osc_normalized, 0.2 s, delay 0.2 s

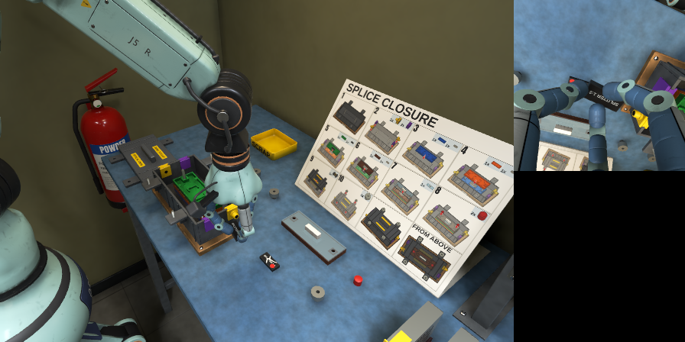R 335 -222 128, 0 0 -100, 17 98 0, 18, tips 0 -22 147, 13 5 146, -14 6 146. Base. Camera 121 -600 581, 46 66 -60, 81 -59 -2

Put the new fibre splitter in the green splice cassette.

[0.030, 0.335, 0.004, -0.002, 0.000, 0.048, 0.96, 0.000, 0.000, 0.000, 0.000, 0.000, 0.000, 0.000, 0.000, 0.000, 0.000, 0.000, 0.000]
